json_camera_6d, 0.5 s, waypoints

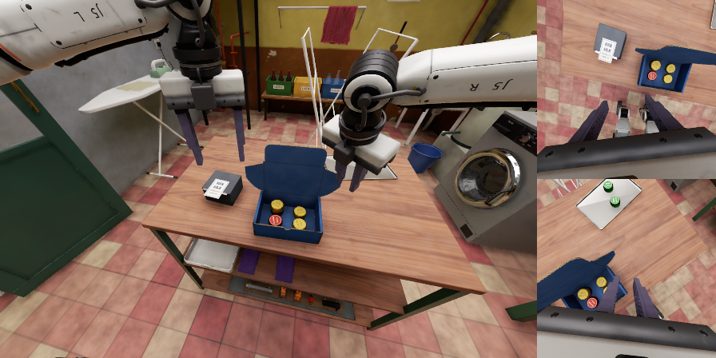R 200 6 454, 24 53 81, 60 57 -55, 30. L -108 -51 405, 0 73 68, 99 -11 12, 82. Base. Head 6 43. Camera 1366, 0 -73 -68
{"right": {"position": [0.200, 0.006, 0.454], "rotation": [0.762, -0.622, 0.183, 0.602, 0.574, -0.555], "gripper": 0.030}, "left": {"position": [-0.108, -0.051, 0.405], "rotation": [-0.161, -0.671, 0.724, 0.987, -0.108, 0.120], "gripper": 0.082}, "base": [0.000, 0.000, 0.000], "head": [0.106, 0.751]}

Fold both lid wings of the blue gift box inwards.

{"right": {"position": [0.233, -0.041, 0.522], "rotation": [0.987, -0.158, 0.011, 0.121, 0.709, -0.695], "gripper": 0.030}, "left": {"position": [-0.096, -0.056, 0.485], "rotation": [-0.661, -0.513, 0.547, 0.750, -0.451, 0.484], "gripper": 0.030}, "base": [0.000, 0.000, 0.000], "head": [0.104, 0.751]}
